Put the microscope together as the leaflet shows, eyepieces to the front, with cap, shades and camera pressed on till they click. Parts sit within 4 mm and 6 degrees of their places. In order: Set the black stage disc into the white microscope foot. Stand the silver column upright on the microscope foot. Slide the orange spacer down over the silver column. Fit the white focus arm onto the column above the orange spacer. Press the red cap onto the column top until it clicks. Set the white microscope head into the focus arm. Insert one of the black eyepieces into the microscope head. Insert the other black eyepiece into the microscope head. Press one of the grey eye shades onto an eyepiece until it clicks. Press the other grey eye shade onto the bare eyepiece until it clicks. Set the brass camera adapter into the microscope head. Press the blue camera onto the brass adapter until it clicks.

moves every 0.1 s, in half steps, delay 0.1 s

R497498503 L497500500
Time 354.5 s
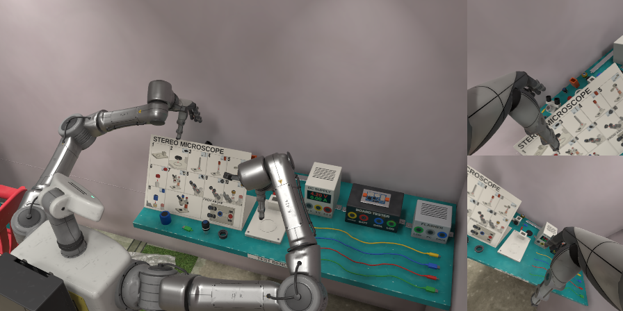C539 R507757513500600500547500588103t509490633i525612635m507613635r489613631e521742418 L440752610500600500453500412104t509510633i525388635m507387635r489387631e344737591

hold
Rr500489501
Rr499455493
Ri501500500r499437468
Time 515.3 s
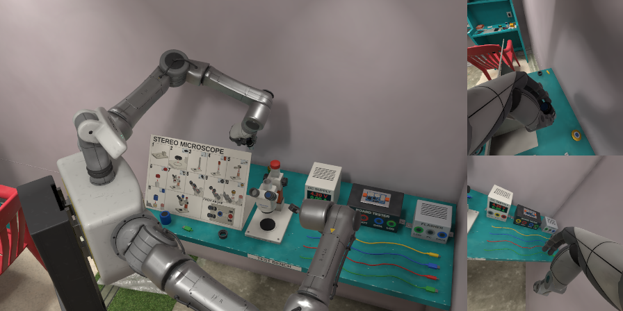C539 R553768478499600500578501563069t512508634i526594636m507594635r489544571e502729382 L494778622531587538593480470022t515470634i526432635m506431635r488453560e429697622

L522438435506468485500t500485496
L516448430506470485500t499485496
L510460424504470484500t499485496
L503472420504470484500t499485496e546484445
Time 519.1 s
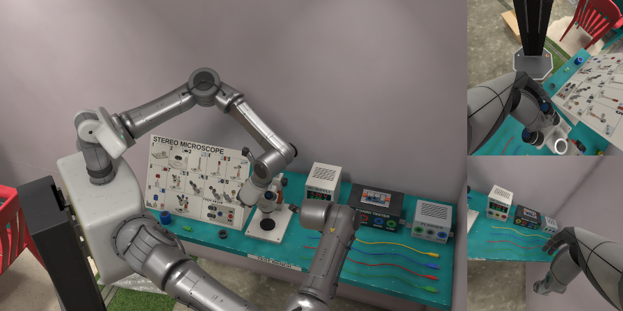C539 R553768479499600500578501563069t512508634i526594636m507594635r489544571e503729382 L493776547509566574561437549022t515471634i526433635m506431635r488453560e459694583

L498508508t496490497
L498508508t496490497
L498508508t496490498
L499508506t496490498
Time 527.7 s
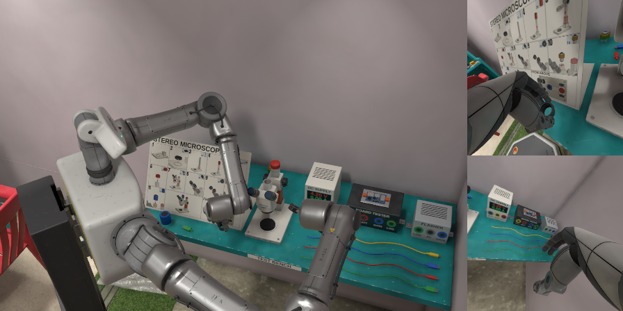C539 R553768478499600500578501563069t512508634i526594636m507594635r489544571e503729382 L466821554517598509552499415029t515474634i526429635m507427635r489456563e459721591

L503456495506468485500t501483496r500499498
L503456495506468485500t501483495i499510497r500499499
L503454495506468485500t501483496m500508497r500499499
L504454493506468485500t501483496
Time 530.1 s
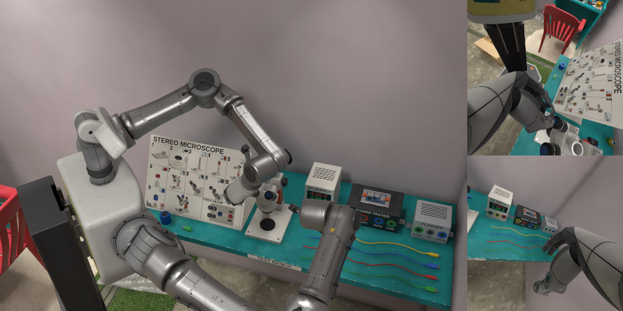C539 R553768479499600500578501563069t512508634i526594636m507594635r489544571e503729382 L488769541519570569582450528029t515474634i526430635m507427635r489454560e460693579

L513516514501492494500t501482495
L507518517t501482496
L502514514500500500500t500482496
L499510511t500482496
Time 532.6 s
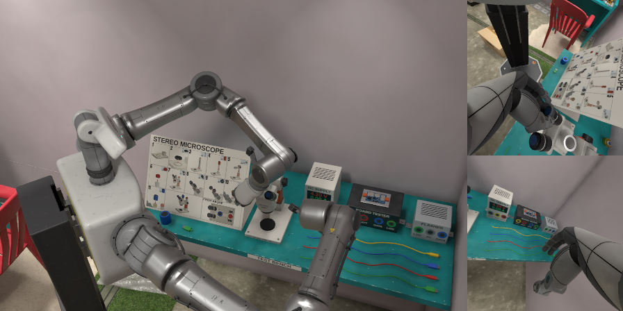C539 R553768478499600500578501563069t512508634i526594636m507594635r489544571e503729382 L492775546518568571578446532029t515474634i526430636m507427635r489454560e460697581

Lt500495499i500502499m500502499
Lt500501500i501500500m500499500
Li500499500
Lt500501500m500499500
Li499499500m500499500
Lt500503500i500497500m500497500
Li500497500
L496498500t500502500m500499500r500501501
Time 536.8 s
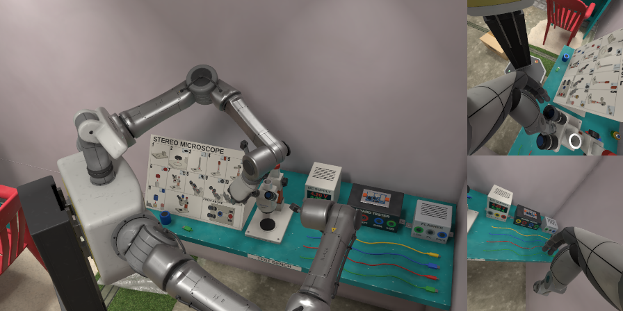C539 R554768480499600500578501563069t512508634i526594636m507594635r489544571e503730383 L490771544527574562579446529055t512490635i525423635m507414638r489456571e457693586

L449472577494520511500t501497499i500489500m500497498e460484560
L450478591494522512500m500497499
L455480600495522513500
L457482601494522515500
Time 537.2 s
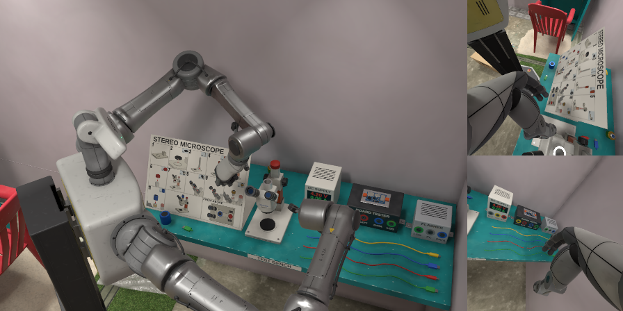C539 R553767478499600500578501563069t512508634i526594636m507594635r489544571e503729382 L481765560531579554587453518062t512489634i525410635m507410636r489456571e446688600

L453480600494524515500
L451478599495524513500
L451478599495522513500
L453480600495522513500
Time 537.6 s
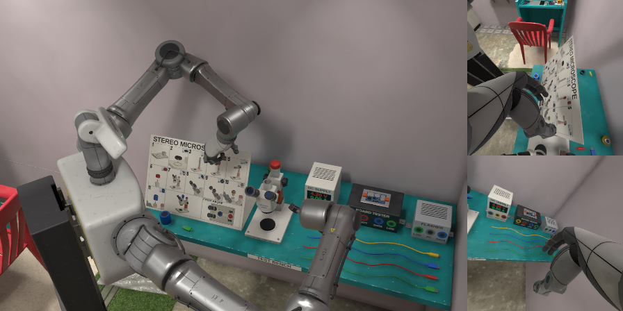C539 R553768479499600500578501563069t512508634i526594636m507594635r489544571e503729382 L471760581532584544593463504063t512489634i525410635m507410635r489456571e429686617

L453480600495522513500e429494542
L453482600495524513500e425480531
L453488600495524513500e431478521
L451496599496524516500e434494522
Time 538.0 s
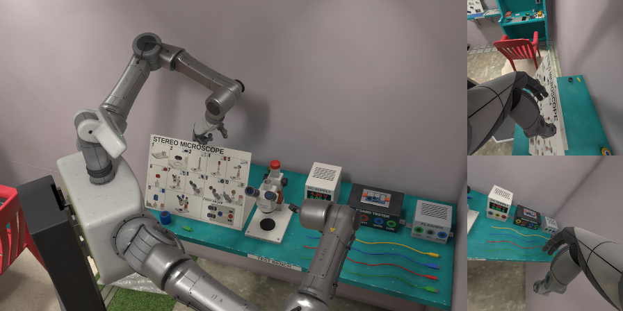C539 R553768479499600500578501563069t512508634i526594636m507594635r489544571e503729382 L462757602531589534595472489063t512489634i525410635m507410635r489456571e409683628

L450512598494526515500e441512523
L448530592494526515500
L449548586494526515500
L450562575494526515500
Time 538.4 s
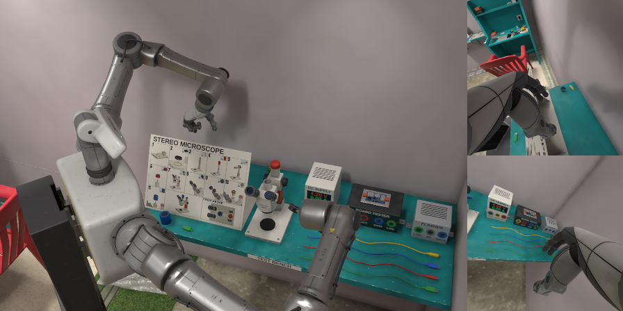C539 R553768479499600500578501563069t512508634i526594636m507594635r489544571e503729382 L451761622526593524594481471063t512489634i525410635m507410635r489456571e390684634

L453572566495526513500
L455580560495524513500
L455584558495524513500e494530511
L455584558495524513500e494530511
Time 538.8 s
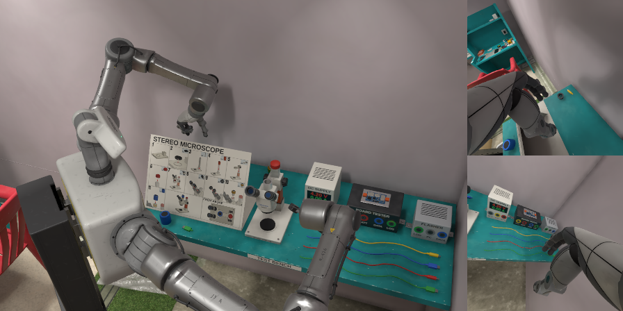C539 R553768479499600500578501563069t512508634i526594636m507594635r489544571e503729382 L442777635520597515588489455063t512489634i525410635m507410635r489456571e380691638

L457582557494524511500e494536511
L455584556494524511500e497536510
L455582556495524513500e502536510
L455584558495524513500e504536509
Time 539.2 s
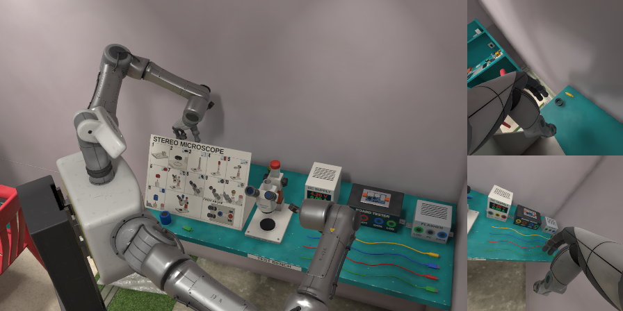C539 R553768479499600500578501563069t512508634i526594636m507594635r489544571e503729382 L432795647513599507580494440063t512489634i525410635m507410635r489456571e374698640

L457584557494522512500e512538508
L458582555494522511500e514536507
L461578550497522510500
L467572542497518510500
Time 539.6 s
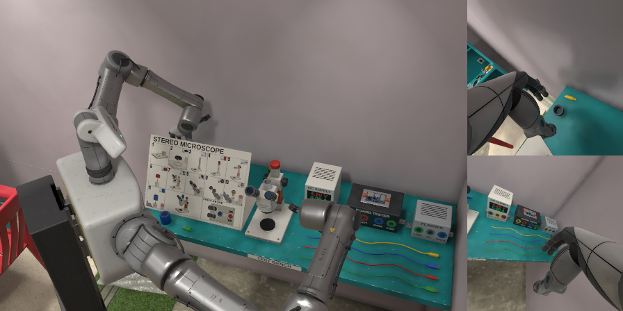C539 R553768479499600500578501563069t512508634i526594636m507594635r489544571e502729382 L424812658504600501569498427063t512489634i525410635m507410635r489456571e373705642

L477562527497512505500
L489546512499506502500
L495532504
L497522501
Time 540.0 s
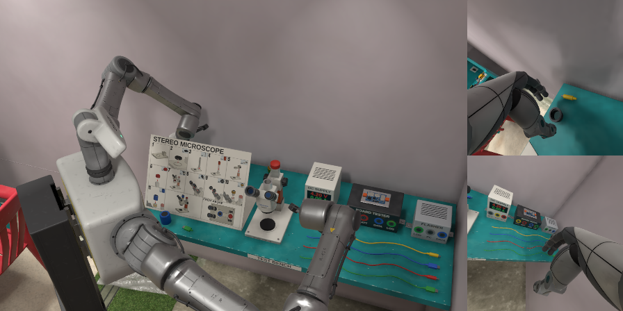C539 R553768479499600500578501563069t512508634i526594636m507594635r489544571e502729382 L420824663500600499563500422063t512489634i525410635m507410635r489456571e375711643

L497514501
L497510501
hold
hold
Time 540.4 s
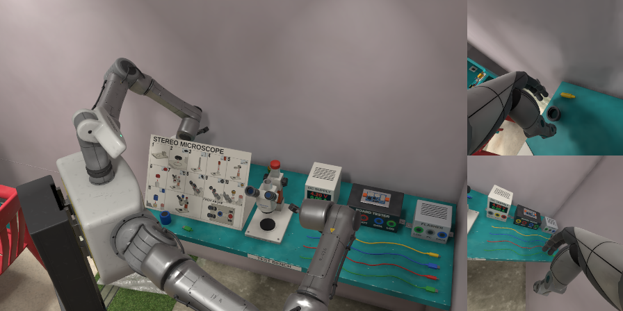C539 R553768479499600500578501563069t512508634i526594636m507594635r489544571e502729382 L420827663500600500563500422063t512489634i525410635m507410635r489456571e376713643

hold
L498512499t501496500i500503500m500504500
L498524499t501495500i500505500m500505500
L498530499t501495500m500505500
L499528502501500498500t501496500i500505500m500505500
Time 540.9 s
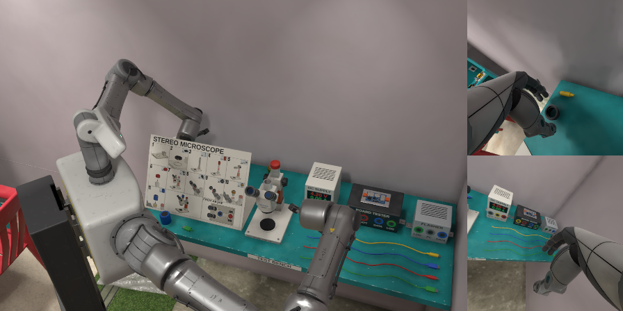C539 R553768479499600500578501563069t512508634i526594636m507594635r489544571e502729382 L420829662500600500563500422057t513486634i525412635m507413635r489456571e377715643

L497524501t501496500i500505500m500505500
L497518501t501496500i500505500m500505500
L497508501t501496500i500505500m500505500
Lt501496500i500505500m500505500
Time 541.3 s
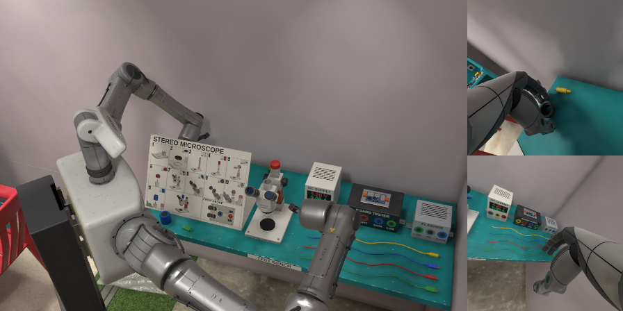C539 R553768479499600500578501563069t512508634i526594636m507594635r489544571e502729382 L420835663501600500563500422046t513481634i525418635m507419635r489456571e380718644

Lt501496500i500505500m500505500
Lt501496500i500505500m500505500
L497502501t501496500i500505500m500505500
Lt501496500i500505500m500505500
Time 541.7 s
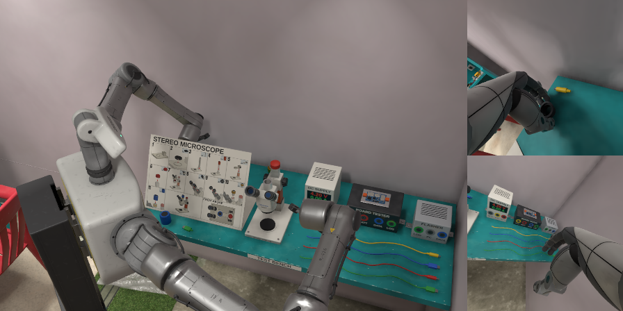C539 R553768479499600500578501563069t512508634i526594636m507594635r489544571e502729382 L420835663501600500563500422035t514476634i525425635m507425635r489456571e380718644

Lt500501500i500505500m500501500
Lt500499500i500501500m500501500
Lt501492498i500502499m500504498r500500499
Lt501484497i500504498m500507497r500500497
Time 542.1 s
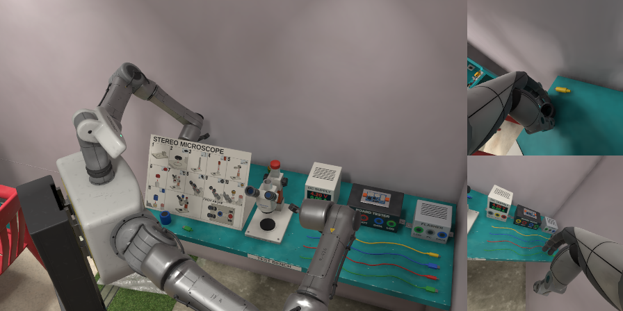C539 R553768479499600500578501563069t512508634i526594636m507594635r489544571e502729382 L420835663501600500563500422033t514477634i525429636m507427636r489456571e380718644

Lt502481496i499508498m500509497
Lt501483496r500500497
L497498501t501483496r500500497
L497480501t501483496m499510497r500500497
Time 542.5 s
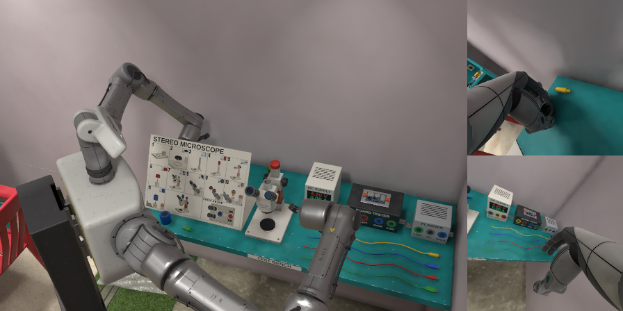C539 R553768479499600500578501563069t512508634i526594636m507594635r489544571e503729382 L420835663501600500563500422029t515474634i526429635m507427635r489456568e380718644

L498458499t501486497i499506498m499509497r500500497
L503444490502494496500t501489498i499505499m500507498r500499497e495466497
L507436481501488494500t501488497m500507497r500499497e500464496
L515422472502484492500t501486497i499506498m500508497r500499497
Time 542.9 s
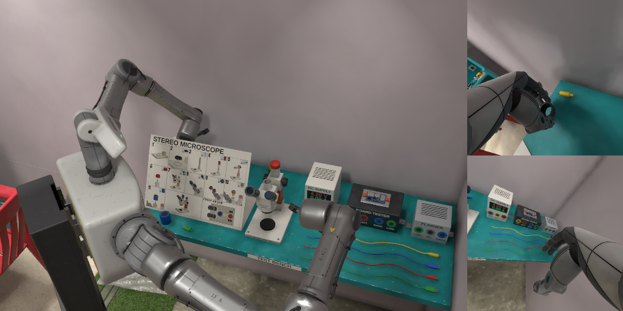C539 R553768479499600500578501563069t512508634i526594636m507594635r489544571e502729382 L421827662502600501564499423030t514474634i525429635m506428636r489456565e376713643

L519410463503478490500t501484496i499507498m500509497r500499497
L522406457504476488500t501483496i499508498m500509497
L522406457504474488500t501483496r500499499
L522404457504474488500t501483496
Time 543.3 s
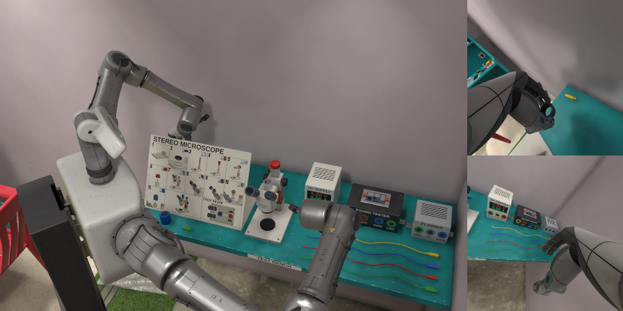C539 R553768479499600500578501563069t512508634i526594636m507594635r489544571e503729382 L425808654509599504574496433029t515474634i525429635m507428635r489455561e372704642

L522404457504474488500t501483496i499507498r500499499
L522406457504474488500t501483496e515466492
L524406458504476488500t501483496e522466491
L524404458504476488500t501483496e525468490
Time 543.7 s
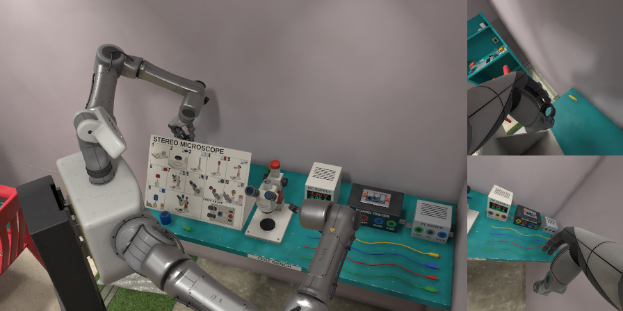C539 R553768479499600500578501563069t512508634i526594636m507594635r489544571e503729382 L431787645517598510585491449029t515474634i525429635m507428635r489453560e369697640

L525406456502474488500t501483496e530470491
L528410449502474488500t501483496
L532416442504472488500t501483496
L540432431505472487500t501483496
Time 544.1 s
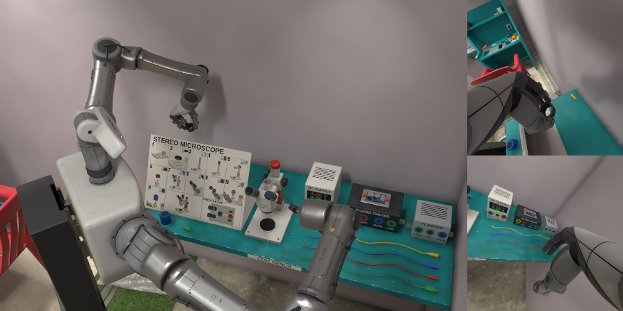C539 R553768479499600500578501563069t512508634i526594636m507594635r489544571e503729382 L437766635524596517592483465029t515474634i525429635m507428635r489453560e370690638

L548446421503472486500t501483496
L553464415503472486500t501483496e600476482
L555480411505472487500t501483496e609478475
L555494407504472488500t501483496e617486470
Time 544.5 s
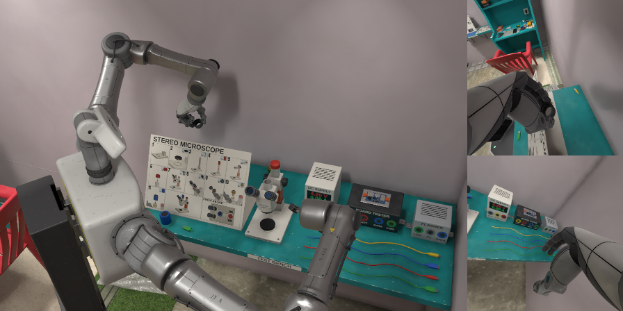C539 R553768479499600500578501563069t512508634i526594636m507594635r489544571e503729382 L448753619529592526595475484029t515474634i525429635m507428635r489453560e383684635

L556500405502474488500t501483496e617492466
L558502406502476488500t501483496e618494459
L558502406503476486500t501483496e614496453
L558504404503476486500t501483496e612498445
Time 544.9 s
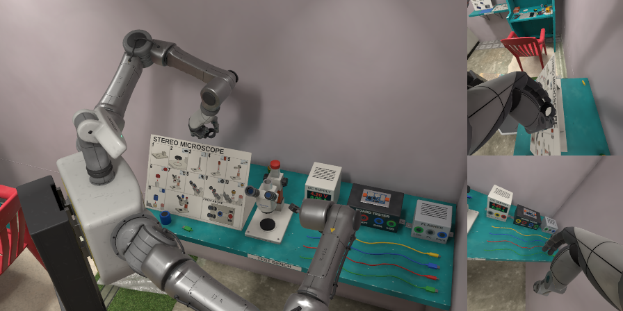C539 R553768479499600500578501563069t512508634i526594636m507594635r489544571e503729382 L461752599530588535594467502029t515474634i525429635m507428635r489453560e404681629

L557504403503476486500t501483496e609500437
L557506403503474486500t501483496e605502432
L558510404500474487500t501483496e600506428
L558516404501476485500t501483496
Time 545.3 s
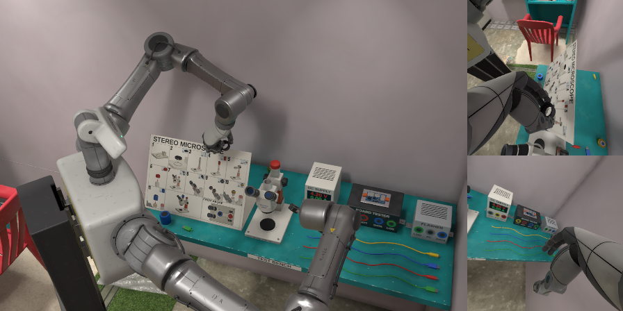C539 R553768478499600500578501563069t512508634i526594636m507594635r489544571e503729382 L474752579531584545589458518029t515474634i525429635m507428635r489453560e424679617

L558520406503476486500t501483496
L555526407503476486500t501483496
L555532407503476486500t501483496
L556538409503474486500t501483496
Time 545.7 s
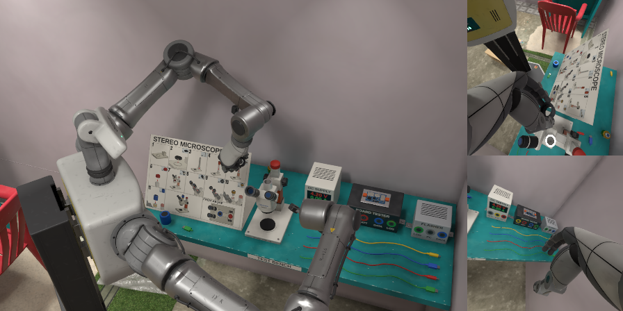C539 R553768479499600500578501563069t512508634i526594636m507594635r489544571e503729382 L487756560529580553580449533029t515474634i525429635m507428635r489453560e441680602

L555540411503476486500t501483496
L551542418503478486500t501483496
L546542429502480488500t501483496
L535540459500486491500t501483496
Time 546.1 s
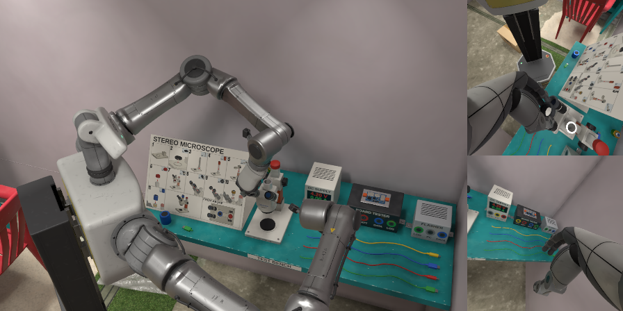C539 R553768478499600500578501563069t512508634i526594636m507594635r489544571e503729382 L499764541526575561567441544029t515474634i525429635m507428635r489453560e455686584

L521536490499492493500t501483496
L510528507t501483496
L503520511t501485497i499506499m499508498
L502512510t500488498i500504499m499507498
